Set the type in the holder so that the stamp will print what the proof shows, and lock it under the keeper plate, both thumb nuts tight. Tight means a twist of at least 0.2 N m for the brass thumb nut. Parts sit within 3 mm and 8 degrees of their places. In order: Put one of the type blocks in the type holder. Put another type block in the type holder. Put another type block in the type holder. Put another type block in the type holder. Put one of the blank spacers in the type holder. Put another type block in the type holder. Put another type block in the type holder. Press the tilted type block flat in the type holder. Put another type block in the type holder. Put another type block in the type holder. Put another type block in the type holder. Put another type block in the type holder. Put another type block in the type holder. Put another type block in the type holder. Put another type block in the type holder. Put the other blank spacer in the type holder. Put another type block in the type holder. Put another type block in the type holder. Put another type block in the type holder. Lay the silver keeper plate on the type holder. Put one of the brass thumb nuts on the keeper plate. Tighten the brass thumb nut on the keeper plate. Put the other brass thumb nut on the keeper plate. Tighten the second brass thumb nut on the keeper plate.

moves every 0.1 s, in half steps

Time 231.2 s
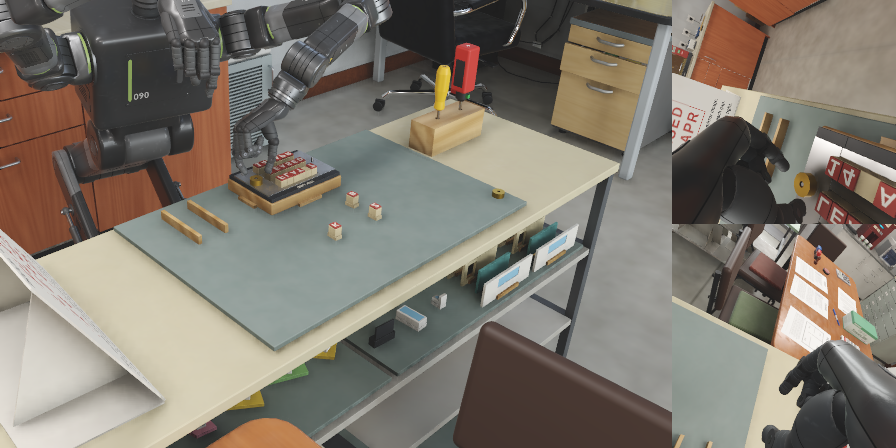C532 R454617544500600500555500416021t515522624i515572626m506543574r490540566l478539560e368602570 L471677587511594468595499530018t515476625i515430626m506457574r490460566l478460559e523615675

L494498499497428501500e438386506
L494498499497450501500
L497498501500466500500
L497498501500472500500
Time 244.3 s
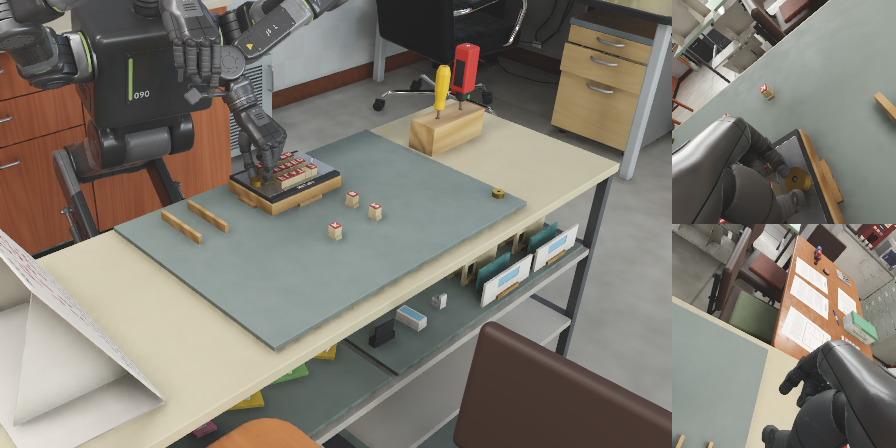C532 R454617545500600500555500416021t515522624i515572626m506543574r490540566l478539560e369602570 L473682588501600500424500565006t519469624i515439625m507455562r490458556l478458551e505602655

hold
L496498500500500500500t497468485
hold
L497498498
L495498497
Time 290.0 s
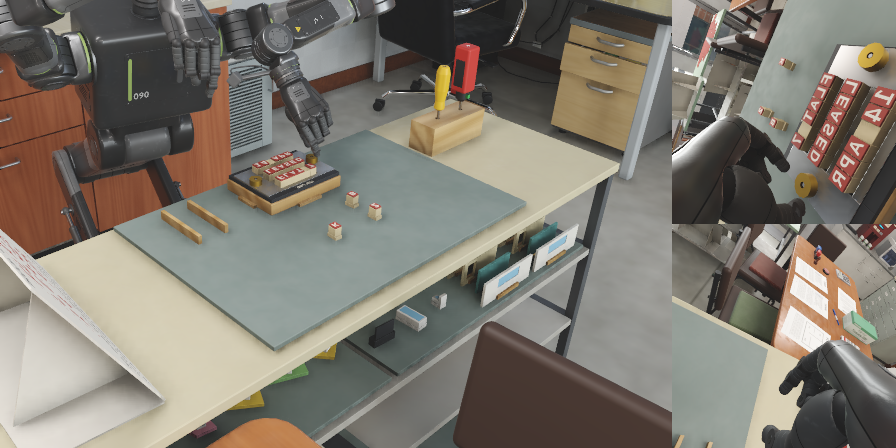C532 R454618544500600500555500416021t515522624i515572626m506543574r490540566l478539560e369603570 L498677613528594517450500586017t515476624i515430625m506457574r490460566l479461560e526616686

L502498497501378498500e445462375
L502500497503378499500e435452395
L503506499503384499500e431452413
L502512501501408498500e444464438
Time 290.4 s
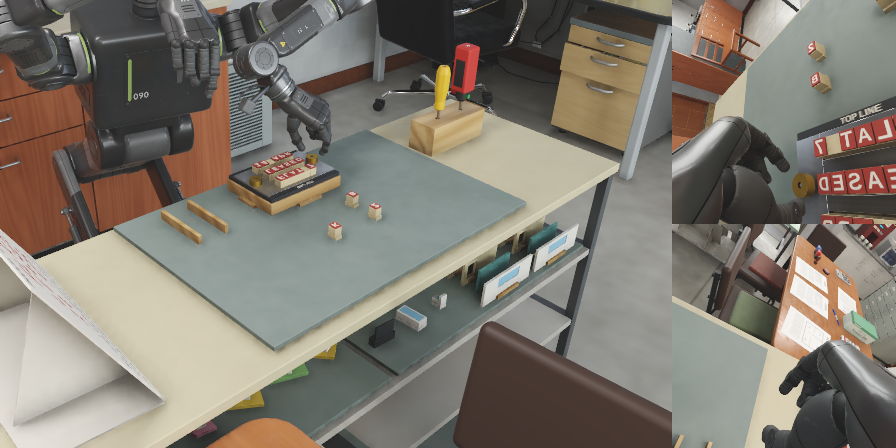C532 R454618544500600500555500416021t515522624i515572626m506543574r490540566l478539560e369602570 L498678613507594533403500523017t515476624i515430625m506457574r490460566l479461560e515607665

L503518502501436498500e468490457
L501516503500468500500
L501514503
L499506502
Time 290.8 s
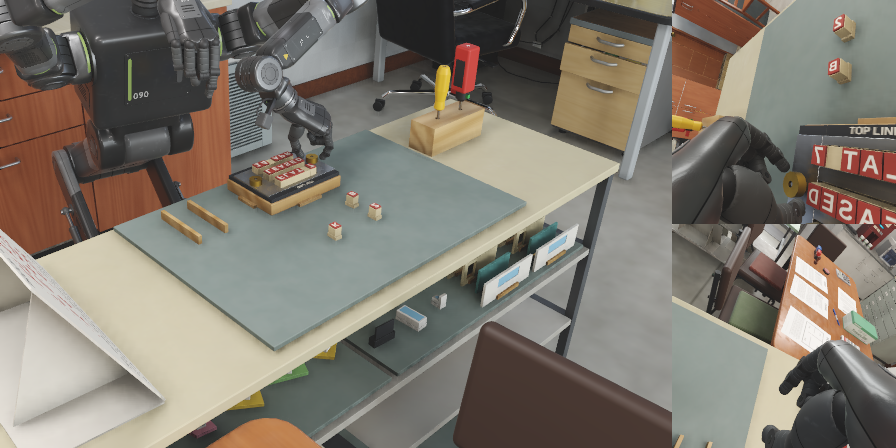C532 R454618544500600500555500416021t515522624i515572626m506543574r490540566l478539560e369602570 L498682613501594534400500502017t515476624i515430625m506457574r490460566l479461560e511606660

hold
hold
hold
Lt500495500i500504500
L500500500500502500500
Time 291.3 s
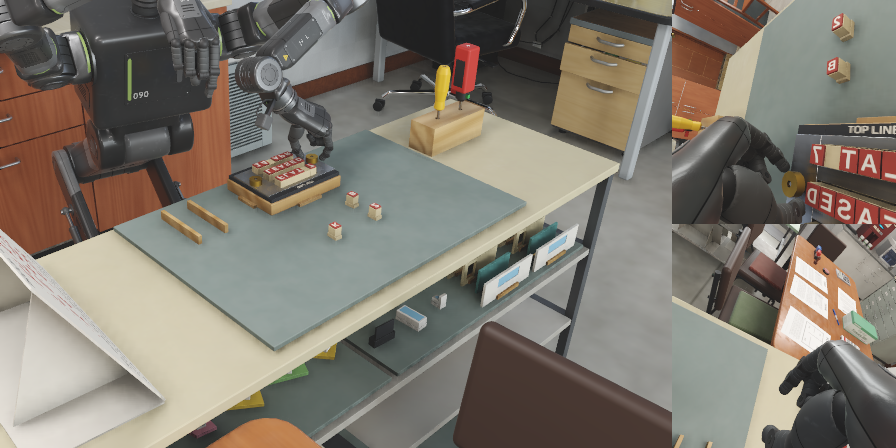C532 R454617544500600500555500416021t515522624i515572626m506543574r490540566l478539560e369602570 L498682613501594534400500503016t515475624i515431625m506457574r490460566l479461560e511606660

Li500504500
L499498502500504500500t500501500i500504500
L499498502500506500500t501494498i501506498r500500499l500499499
L497498501500516500500t501486496i501513496m500500497r500500497l500500498
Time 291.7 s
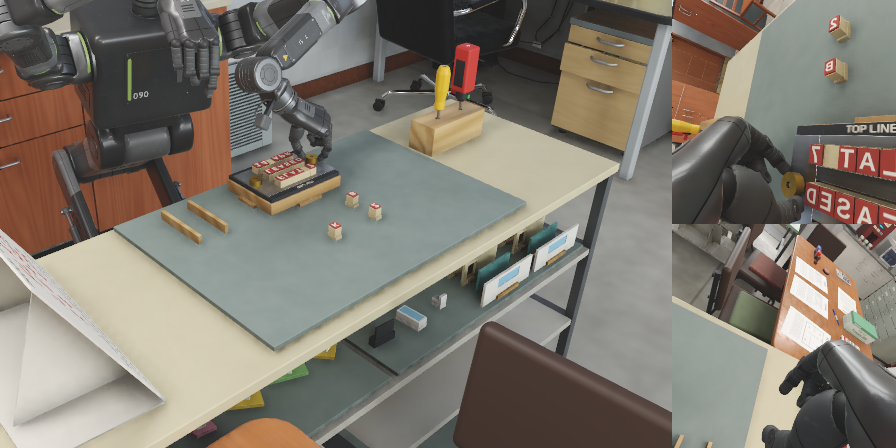C532 R454617544500600500555500416021t515522624i515572626m506543574r490540566l478539560e369602570 L498682613502594534400500505012t515473624i516435625m506457574r490460566l479461560e511606660

L496498502500552500500t502479494i503518494l501500497
L493496503500590500500t502481494m500500497r500500497l501500497e525492551
L492496505500612500500t502481494m500500497r500500497
L494498506500618500500t501481494i502517494m500500497r500500497l501500498e548508595
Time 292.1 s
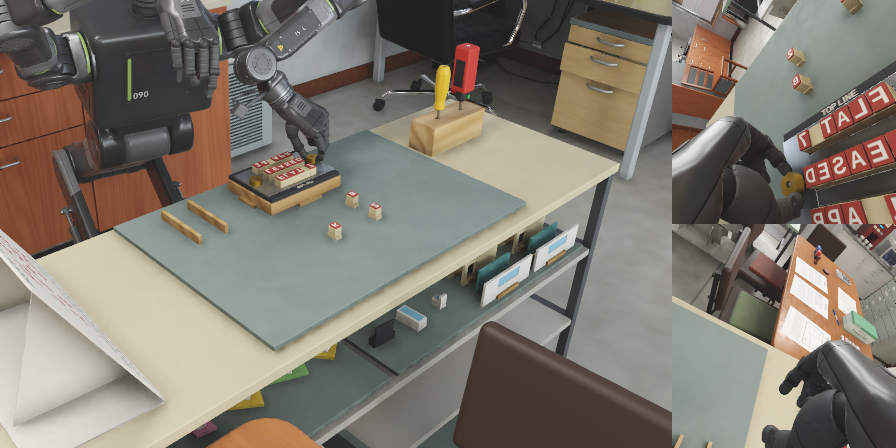C532 R454617544500600500555500416021t515522624i515572626m506543574r490540566l478539560e369602570 L498682613518594529416500555009t516470624i517436625m506456570r490460562l479461556e516605669

L494498506499620502500m500500497r500500497l500500498e556524616
L496498507499618502500m500500497r500500497l500500498e555542629
L498496508497612501500e546554631
L498498508498608499500m500500497r500499497l500499498
